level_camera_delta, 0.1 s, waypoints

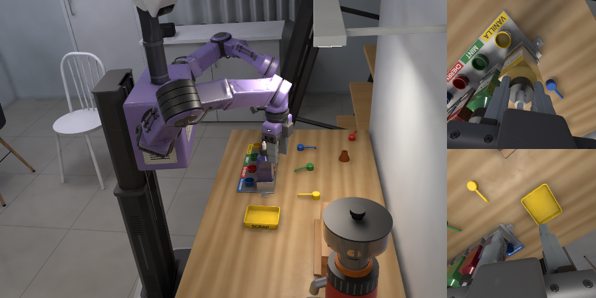R 102 674 1076, 0 100 0, -60 0 -80, 50. L 115 747 1484, 0 100 0, 89 0 45, 32. Base. Camera 905, -5 51 86, 100 10 0

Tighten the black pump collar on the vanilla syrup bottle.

R500500500500501500500 L499501499500502500518 B500500500
